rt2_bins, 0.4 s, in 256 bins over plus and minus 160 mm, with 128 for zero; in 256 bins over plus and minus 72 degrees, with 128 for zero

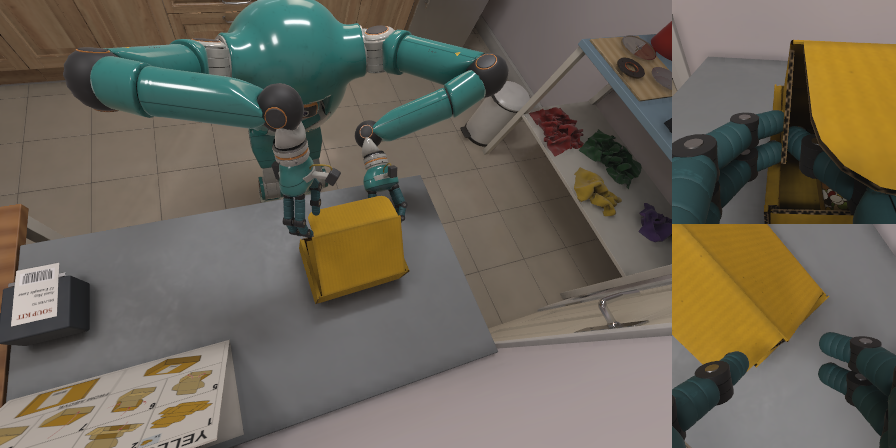R 563 -109 214, 45 14 -88, 73 -63 27, 47, tips 0 -33 146, 12 31 146, -12 31 147. L 579 109 106, 95 -1 -31, -1 -100 -1, 0, tips 0 8 145, 12 -6 146, -12 -6 146. Base. Camera 810 -226 798, -35 26 -90, 31 94 15

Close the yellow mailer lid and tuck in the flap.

0 140 187 130 99 135 168 161 128 128 128 128 128 128 128 128 128 128 128 128 128 128 128 255 128 128 128 128 128 128 128 128 128 128 128 128
